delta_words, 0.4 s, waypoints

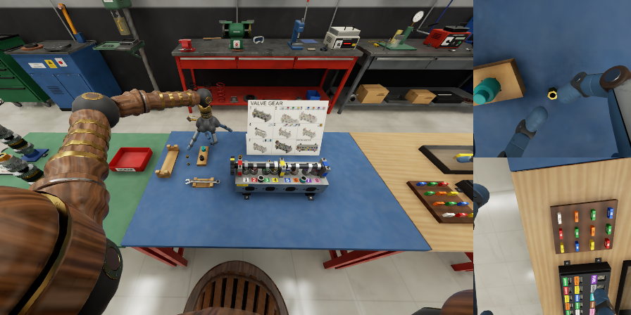R 862 428 239, 0 100 0, 79 0 61, 195, tips 0 -110 179, 145 0 158, 0 110 179, -146 0 158. L -161 659 722, 0 100 0, -55 0 84, 24, tips 0 22 163, 141 0 162, 0 -22 163, -146 0 158. Base. Head 10 48. Camera 685, 0 75 66, 100 0 0

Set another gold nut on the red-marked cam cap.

R right 0 tipaway 0i500500500m500499500r500500500 L right 2 down 26 ccw 3 open 1t500499500i505500496m500500500r500500500 B500500500
